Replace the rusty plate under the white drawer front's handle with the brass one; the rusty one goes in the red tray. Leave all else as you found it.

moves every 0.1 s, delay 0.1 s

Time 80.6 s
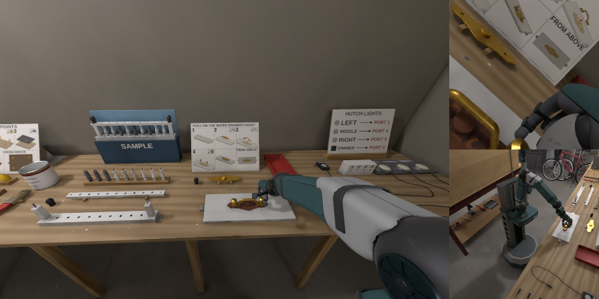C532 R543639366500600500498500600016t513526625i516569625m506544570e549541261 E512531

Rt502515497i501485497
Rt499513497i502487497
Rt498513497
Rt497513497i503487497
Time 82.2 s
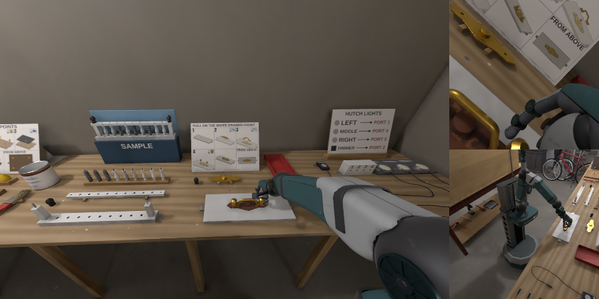C532 R543639366500600500498500600007t499531624i530563625m506544570e549541261 E512531

Rt514494500i487505500
Rt510501499i492499499
Rt505509498i497491498
Rt502514497i500485497
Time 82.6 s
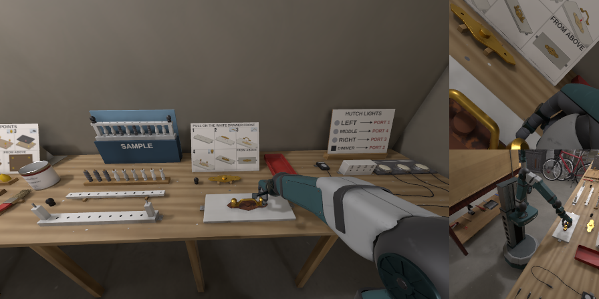C532 R543639366500600500498500600015t514526624i516568625m506544570e549541261 E512531

Rt498513497i501486497
Rt498513497i502487497
Rt498513497i504487497
Rt497514497
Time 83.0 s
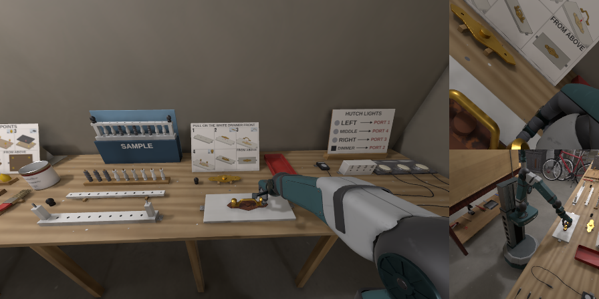C532 R543639366500600500498500600011t513529624i516564625m506544569e549541261 E512531

Rt497515497i505487496
Rt497516497i504486496
Rt498516497i504486496
Rt500516498i502485497
